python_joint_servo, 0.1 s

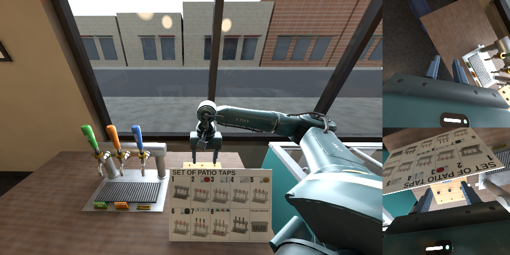R joints 83 62 -79 113 -89 96 -99, 410 -276 301, -3 1 -100, 51 86 -1, 69. L joints 115 73 -95 108 -104 87 53, 499 402 456, 51 19 -84, 33 -94 -1, 32. Torso joints 483. Base. Head -29 30. Camera 108 -44 675, 75 -42 -51, -49 -87 0
right.servo_j([1.444, 1.089, -1.380, 1.971, -1.562, 1.680, -1.725])
right.gripper.move(0.069)
left.servo_j([2.015, 1.269, -1.659, 1.884, -1.811, 1.514, 0.927])
left.gripper.move(0.032)
torso.move(0.483)
base.move(0.000, 0.000, 0.000)
head.move(-0.515, 0.531)

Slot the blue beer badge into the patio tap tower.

right.servo_j([1.387, 1.067, -1.402, 1.796, -1.592, 1.628, -1.854])
